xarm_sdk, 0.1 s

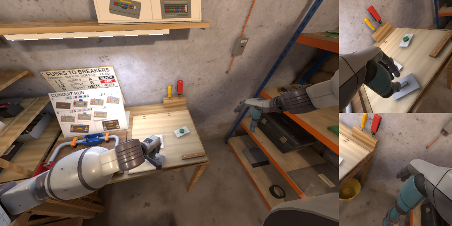R 500 -480 1062, 0 0 -100, 100 0 0, 119, tips 21 -14 152, 30 130 154, 6 130 155. L 424 32 943, 0 0 -100, -92 39 0, 13, tips 22 -43 151, 33 -75 153, 9 -77 153. Base. Head -8 45. Camera 138 -11 1528, 70 -10 -71, -14 -99 0
right.set_servo_cartesian([499.8, -480.2, 1062.0, 180.0, 0.0, 90.0])
right.set_gripper_position(850)
right.move_thumb(21.3, -13.5, 151.9)
right.move_index(30.0, 129.6, 153.6)
right.move_middle(5.7, 130.3, 154.5)
left.set_servo_cartesian([423.7, 31.8, 943.3, -180.0, 0.2, -112.7])
left.set_gripper_position(93)
left.move_thumb(22.1, -43.0, 151.2)
left.move_index(32.9, -75.5, 153.1)
left.move_middle(8.8, -77.3, 153.0)
base.move(0.0, 0.0, 0.0)
head.move(-7.8, 44.9)

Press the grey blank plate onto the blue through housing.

right.set_servo_cartesian([500.2, -480.6, 1062.1, 180.0, 0.0, 90.0])
left.set_servo_cartesian([423.7, 31.8, 939.3, -180.0, 0.1, -112.7])
left.set_gripper_position(164)
left.move_thumb(21.4, -35.8, 152.9)
left.move_index(33.4, -79.2, 154.3)
left.move_middle(8.8, -79.3, 154.1)
base.move(-0.1, 0.1, 0.0)
